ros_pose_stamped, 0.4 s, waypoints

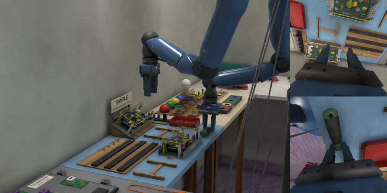R 324 -164 16, 0 0 -100, 100 9 0, 26. L 502 66 217, 0 0 -100, -9 100 0, 56. Base. Camera -392 1637 650, 49 -84 -24, -86 -51 -1
right_pose: {position: {x: 0.3237, y: -0.1636, z: 0.0158}, orientation: {x: 0.673, y: 0.739, z: 0.001, w: 0.001}}
right_gripper: {position: 0.0263}
left_pose: {position: {x: 0.5024, y: 0.0664, z: 0.2172}, orientation: {x: 0.045, y: -0.999, z: 0.001, w: 0.000}}
left_gripper: {position: 0.0555}
base: {forward: 0.0000, left: 0.0000, turn_left: 0.000}

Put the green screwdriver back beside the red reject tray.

right_pose: {position: {x: 0.3236, y: -0.1628, z: 0.0134}, orientation: {x: 0.673, y: 0.740, z: 0.001, w: 0.000}}
right_gripper: {position: 0.0453}
left_pose: {position: {x: 0.5035, y: 0.0665, z: 0.2167}, orientation: {x: 0.045, y: -0.999, z: 0.001, w: 0.001}}
base: {forward: 0.0001, left: 0.0001, turn_left: 0.000}
